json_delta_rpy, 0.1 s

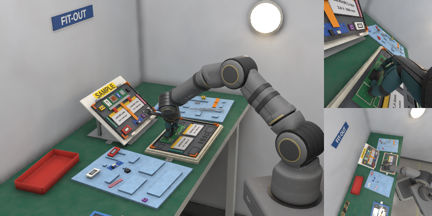R 333 -488 18, 13 -9 -99, -56 -83 0, 19, tips 14 18 91, 14 60 92, 6 37 53. Base. Camera 559 901 764, -13 -90 -41, -99 15 -3

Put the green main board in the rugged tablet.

{"arm": {"position": {"x": 0.5, "y": 0.9, "z": 3.4}, "rotation": {"roll": 0.0, "pitch": 0.0, "yaw": 0.5}, "grip": 0.28, "index": {"index_x": 0.0, "index_y": 1.6, "index_z": -0.1}, "middle": {"middle_x": 0.0, "middle_y": -0.5, "middle_z": 3.4}}}
